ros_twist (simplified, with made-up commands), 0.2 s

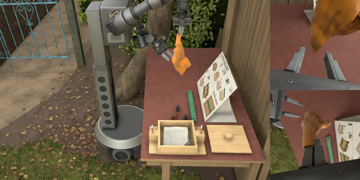R 479 -108 1177, 0 0 -100, 100 2 0, 2. L 413 -31 949, 70 -43 -56, -53 -85 0, 45. Base. Camera 359 -1811 1968, -10 80 -59, 99 9 -5

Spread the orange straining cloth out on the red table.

right_twist: {linear: {x: 0.000, y: 0.000, z: 0.000}, angular: {x: 0.00, y: 0.00, z: 0.00}}
right_gripper: {position: 0.000}
left_twist: {linear: {x: 0.008, y: -0.007, z: -0.006}, angular: {x: 0.00, y: 0.00, z: 0.00}}
left_gripper: {position: 0.045}
cmd_vel: {linear: {x: 0.000, y: 0.000}, angular: {z: 0.00}}
